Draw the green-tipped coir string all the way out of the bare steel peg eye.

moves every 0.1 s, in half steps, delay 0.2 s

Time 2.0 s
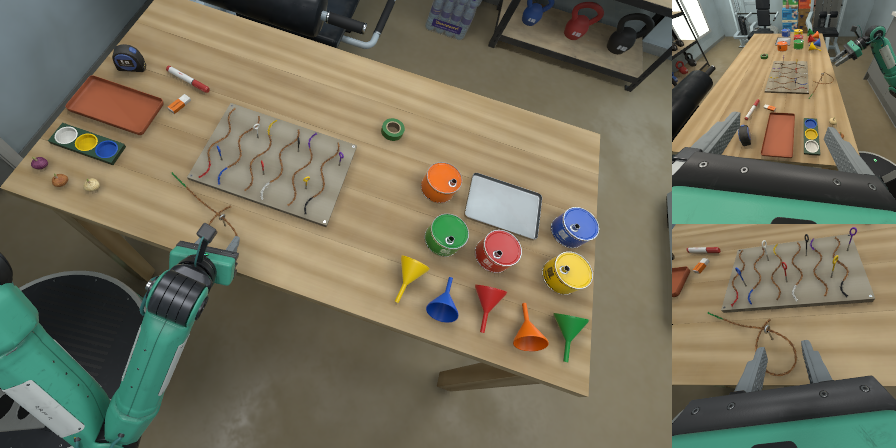C566 R456698328513567573598500482045e409725233 L322636429589542481471520406110e232688403

hold
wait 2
R497496497
hold
hold
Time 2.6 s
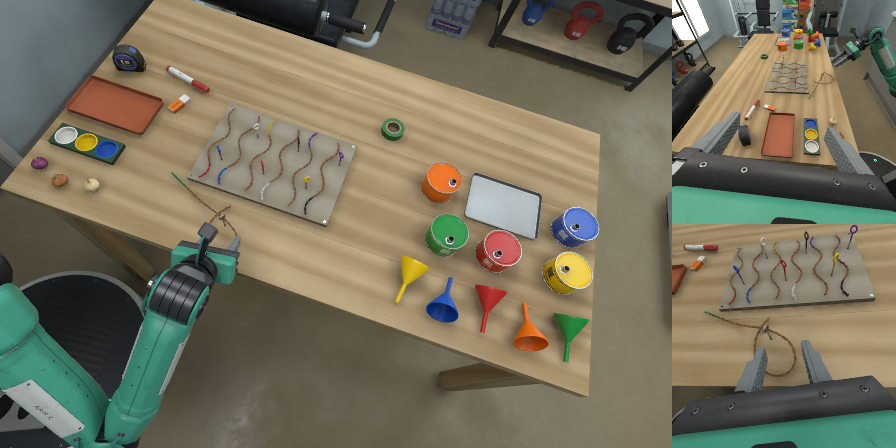C566 R456698327513567573598500482045e409725233 L322636429589542481471520406110e232688403

R498500499
R503514503
R509530505
R511542510
R512546514
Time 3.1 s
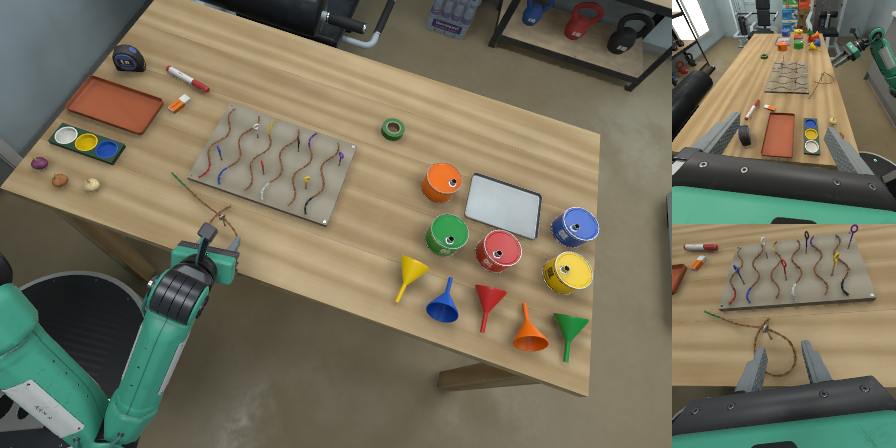C566 R456700328513567573598500482045e407726233 L322636429589542481471520406110e232688403

R513546517
R513544519
R509534518500502500500
R503520516
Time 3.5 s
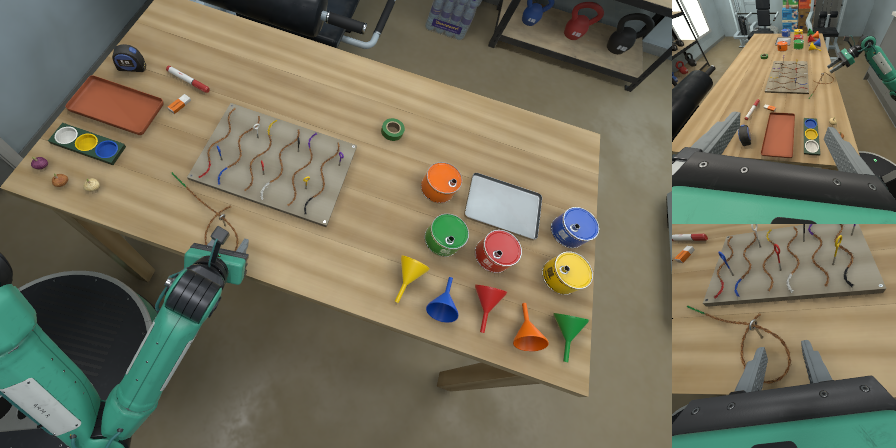C566 R459710332513567573598500482045e403729235 L322636429589542481471520406110e232688403

hold
R498500499
hold
R499498497501500498460
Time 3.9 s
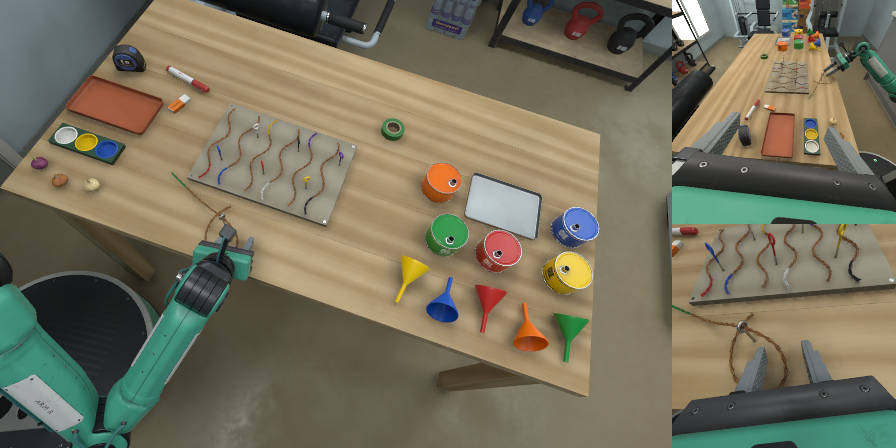C566 R460715335514567573598500481045e403730236 L322636429589542481471520406110e232688403

R498498499500500500460
R498498499500500500460
hold
hold
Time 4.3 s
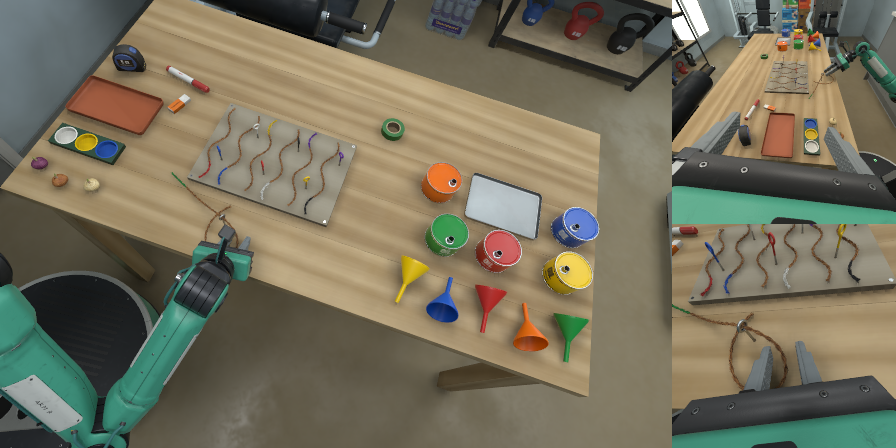C566 R460715334514567573598500481009e402730236 L322636429589542481471520406110e232688403

hold
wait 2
R515492492500504500500
R531488487501508498500
R545486485503512499500
